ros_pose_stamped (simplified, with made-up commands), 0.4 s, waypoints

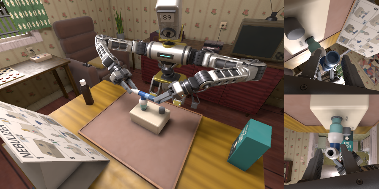R 495 -26 181, 25 84 -48, -96 13 -27, 35. L 511 127 181, 43 -75 -50, 71 -7 71, 41. Base. Camera 951 299 584, -68 -40 -62, -49 87 -3
right_pose: {position: {x: 0.4952, y: -0.0256, z: 0.1808}, orientation: {x: -0.615, y: 0.601, z: 0.240, w: 0.450}}
right_gripper: {position: 0.0352}
left_pose: {position: {x: 0.5108, y: 0.1270, z: 0.1813}, orientation: {x: 0.731, y: 0.467, z: -0.023, w: 0.497}}
left_gripper: {position: 0.0411}
base: {forward: 0.0000, left: 0.0000, turn_left: 0.000}

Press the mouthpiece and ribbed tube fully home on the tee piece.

right_pose: {position: {x: 0.4913, y: -0.0386, z: 0.1893}, orientation: {x: -0.615, y: 0.601, z: 0.240, w: 0.451}}
left_pose: {position: {x: 0.5034, y: 0.1381, z: 0.1893}, orientation: {x: 0.731, y: 0.467, z: -0.023, w: 0.497}}
base: {forward: 0.0001, left: -0.0001, turn_left: 0.000}
